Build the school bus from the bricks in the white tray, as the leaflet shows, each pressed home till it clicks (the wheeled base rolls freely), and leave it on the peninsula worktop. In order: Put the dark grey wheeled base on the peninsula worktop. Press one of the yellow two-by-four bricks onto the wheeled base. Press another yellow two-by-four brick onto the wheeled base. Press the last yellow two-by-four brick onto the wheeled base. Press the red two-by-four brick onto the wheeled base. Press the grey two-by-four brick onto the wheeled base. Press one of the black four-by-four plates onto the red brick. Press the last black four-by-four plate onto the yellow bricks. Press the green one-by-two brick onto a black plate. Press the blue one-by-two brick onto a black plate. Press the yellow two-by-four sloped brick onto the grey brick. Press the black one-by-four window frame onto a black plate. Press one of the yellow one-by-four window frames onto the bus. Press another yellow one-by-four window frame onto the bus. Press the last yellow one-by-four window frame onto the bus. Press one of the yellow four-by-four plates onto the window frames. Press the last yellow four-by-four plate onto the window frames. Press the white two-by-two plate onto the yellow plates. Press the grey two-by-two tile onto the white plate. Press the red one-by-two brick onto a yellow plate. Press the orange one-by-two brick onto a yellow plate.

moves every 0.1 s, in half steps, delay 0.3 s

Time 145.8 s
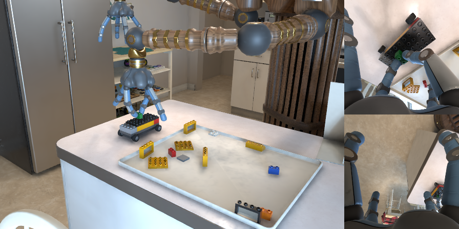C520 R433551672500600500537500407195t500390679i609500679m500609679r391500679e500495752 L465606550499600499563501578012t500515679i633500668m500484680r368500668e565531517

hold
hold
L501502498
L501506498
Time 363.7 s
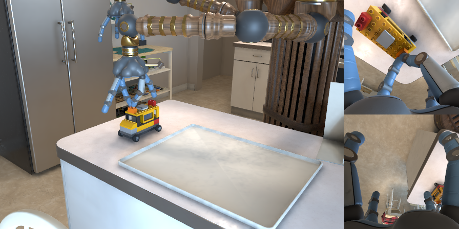C520 R433551672500600500537500407195t500390679i609500679m500609679r391500679e500497751 L461595543500600500579500438000t500506678i623500673m500494678r369500669e563521520

L504486501t500505501i514500489m500495501
Li511500491
Li507500494
L504498498r499500499
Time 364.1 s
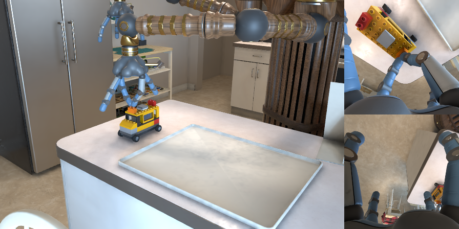C520 R433551672500600500537500407195t500390679i609500679m500609679r391500679e501497751 L461594543500600500579499438000t500510678i637500665m500492678r358500661e563521520

hold
L503498499
hold
L504488501
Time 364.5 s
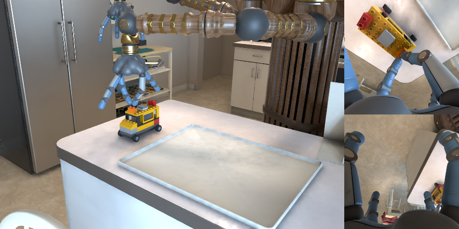C520 R433551672500600500537500407195t500390679i609500679m500609679r391500679e501496751 L461593543500600500579500438004t500512679i645500658m500489679r355500658e563520520

L503470499t500501500m500499500
L503448499t500506500m500493500
L506432502t500512500m500488500e495468511
L520424510t500516500m500484500e505460503
L543424526t500516500m500483500e518462490
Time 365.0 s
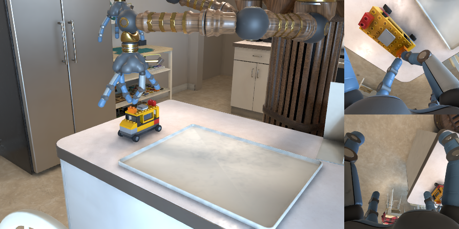C520 R433551672500600500537500407195t500390679i609500679m500609679r391500679e501496751 L461590543500600500579500438004t500512679i646500657m500488679r354500657e563519520

L563434539m500488501e530468479
L575446546m500493501e534470477
L578454548e537474476
L578458548e532476480
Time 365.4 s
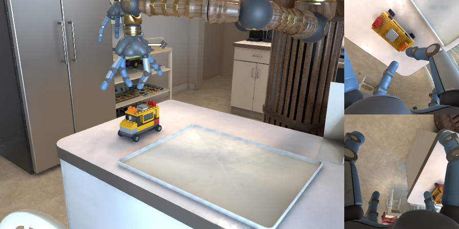C520 R433551672500600500537500407195t500390679i609500679m500609679r391500679e501496751 L465575546500600499579500438037t500529679i646500657m500473678r354500657e566510518

L566466541e526480486
L549474532
L529484519
hold
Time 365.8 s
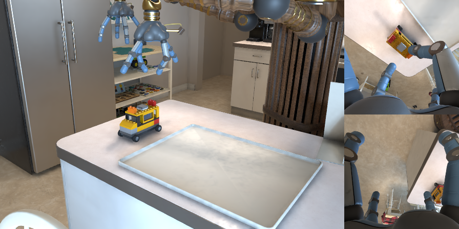C520 R433551672500600500537500407195t500390679i609500679m500609679r391500679e500496751 L481564556499600499579500438048t500534679i646500657m500466679r354500657e576502512

hold
hold
hold
hold
